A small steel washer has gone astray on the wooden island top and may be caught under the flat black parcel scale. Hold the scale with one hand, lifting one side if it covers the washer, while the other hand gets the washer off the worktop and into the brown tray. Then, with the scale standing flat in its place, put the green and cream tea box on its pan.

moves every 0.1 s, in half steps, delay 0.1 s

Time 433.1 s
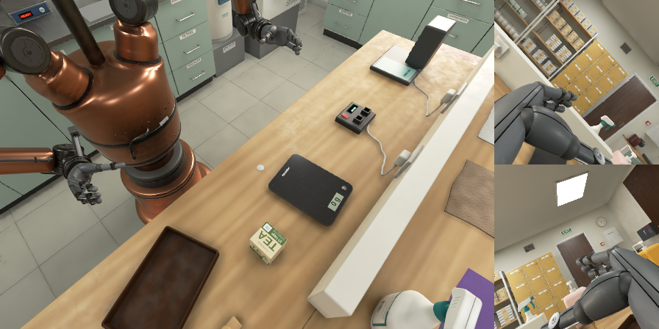C556 R428610317599490493490458410081t513490603i518589604m503590605r489590602e331582319 L526590412490483402401497511081t513510603i518411604m503411605r489410602e477530470

hold
Rm500499500
Ri498500500m500484499r500491501
Ri496500500m500463488r500464495
Ri496500500m501452468r502446473
Ri497500500m502463463r502455456
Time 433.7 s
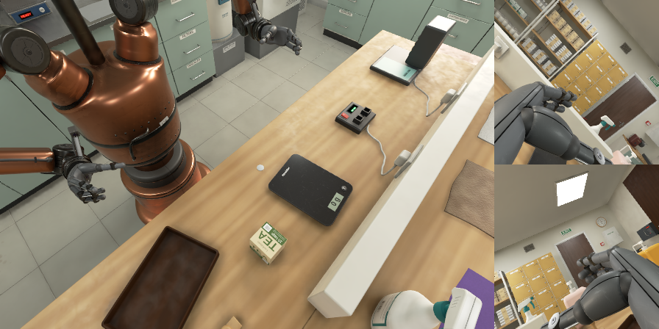C556 R428610317599490493490458410074t513490603i515589604m503563600r489567602e331582319 L526590412490483402401497511081t513510603i518411604m503411605r489410602e477530470

Rm502483472r502478459
Rr501496477
Rm500498494
Rt500501500i500499500m500500496r500500497 Lt500499500i500501500m500501500r500501500
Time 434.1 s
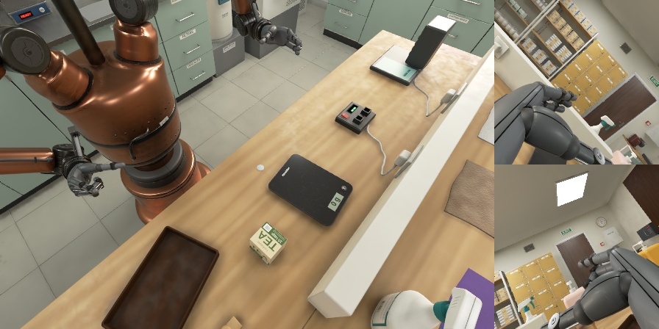C556 R428610317599490493490458410061t513490603i513589604m505537566r492533557e331582319 L526590412490483402401497511081t513510603i518411604m503411605r489410602e477530470

R505502504500500503500t500508501i499491500 L502502499503504500500t500489501i500512501m500512500r500512500
R513504508500498507500t500512496i500488495 L504506495510510500500i500514501
R528510514501496514500t500515490i500485488m500500499 L506512488518514497500t500486501i500513501m500512500r500512500
R544516523501494522500t500513487i500488488 L509520479523518491500t500488500i500511500m500512500r500512500
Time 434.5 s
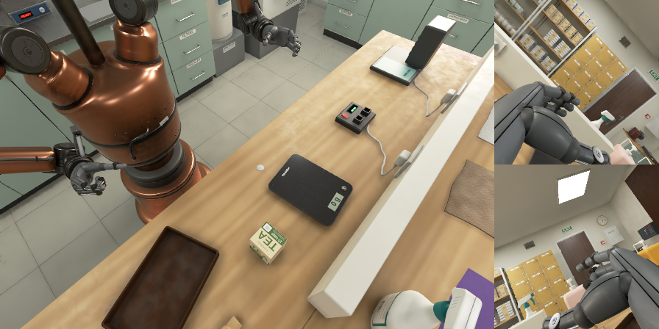C556 R430611318600494494492458410045t513499603i513577602m505537563r491533555e332582319 L526591411485488402401496515066t513501604i518423605m503421605r489420602e477530469

R560522531501494529500t500510490i500490492 L512528472525520487500t500488500i500511500m500512500r500512500
R570526535502492533500t500503499i500498500 L514530468524522482500t500488500i500510500m500512500r500512500
R574526537502492536500t500512498i501489497m500500498r500501498 L515532469525520480500t500489500i500510500m500512500r500511500
R574526537503492538500t500502498i500497499m500499500r500501500 L514534468523520478500t500492500i500506500m500505500r500505500
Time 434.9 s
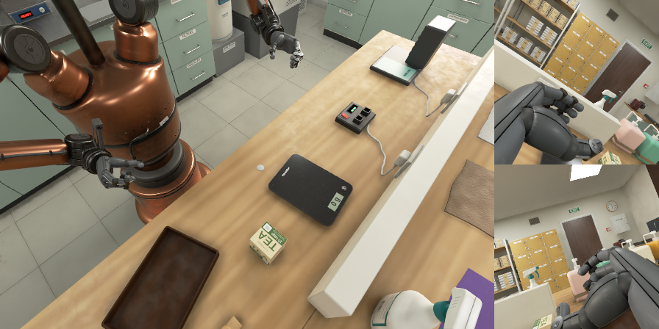C556 R444617325599515499506458409029t513510593i513567593m505537562r491533555e342580316 L528598405470508405405503530039t513487605i518435606m503435605r489434602e479533466

R574528537503492538500t500500497i500499498m500500501r500500501 L512534466523520478500t500497500i500504500m500505500r500505500
R577528538502492536500t500499498i500502500m500500501 L514534465522520476500t500501500i500502500m500501500
R577528538502492536500t501500500i500502500 L514532465521520475500t500494499i500505499m500504499
R577528538503492538500 L512534466520518473500t500499500i500501500m500501500
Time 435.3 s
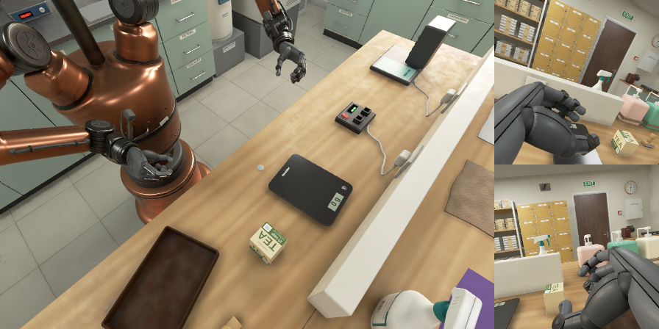C556 R460624333591541506522463410024t513513590i513564591m505537563r491534556e359575315 L531606398460530414412513546029t513482605i518441606m503440605r490440602e483537461

R576528536503492538500t500501500 L511534465520518473500t500498500
R577528538503492538500 L511534465519518471500t500501500i500498500
R577528538503492538500 L511536465518516470500
R577528538501492539500e582474534 L511536465516516471500
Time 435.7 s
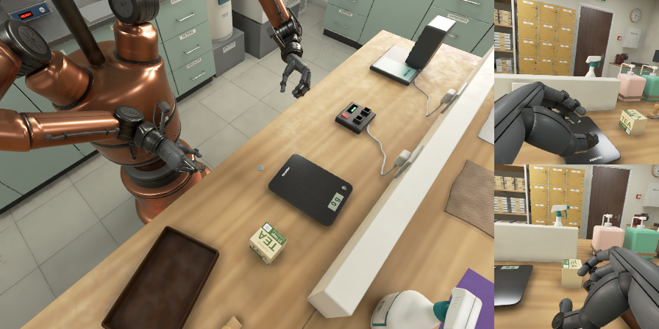C556 R476631342576564512536473411023t513515591i514564591m505537562r491534556e379568319 L533615391457550425423523560026t513480604i518442605m503441605r490441602e486542455

R576530536501492539500 L511536465515514469500
R576532536503492538500 L510536463515514467500
R574530537502492536500 L510536463515512467500
R570528535502492533500 L508536464512510466500
